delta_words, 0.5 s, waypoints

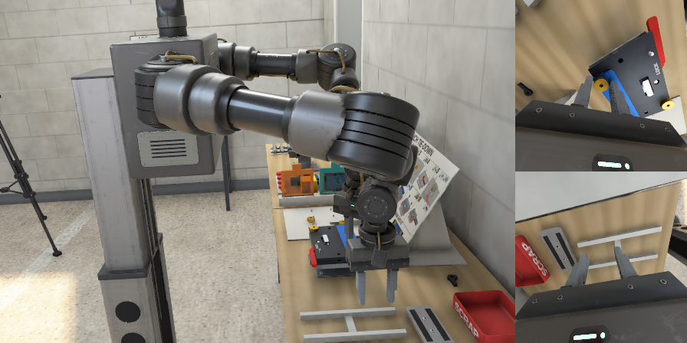R 203 542 792, 0 100 0, -100 1 -3, 46. L 216 550 1043, 0 100 0, -72 0 69, 31. Base. Camera 637, -2 32 95, 100 6 0

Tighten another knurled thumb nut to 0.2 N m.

R right 0 L down 1 ccw 62 close 1 B500500501
